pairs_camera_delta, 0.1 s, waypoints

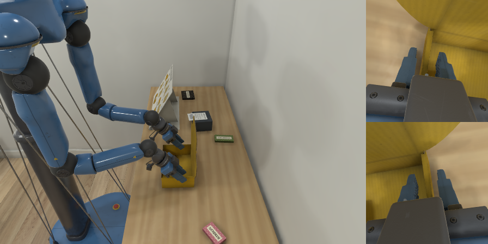R -1 246 1078, 64 62 47, 4 58 -81, 35. L -11 118 1257, 63 62 47, 4 58 -81, 35. Base. Camera 903, 0 -81 -58

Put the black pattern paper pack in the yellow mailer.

R: position x=-1 y=+1 z=+0 rotation rx=+0.3 ry=+0.0 rz=-0.2 | L: position x=-2 y=+1 z=+1 rotation rx=+0.2 ry=+0.2 rz=-0.1 | base forward=+0 left=+0 turn_left=+0.0
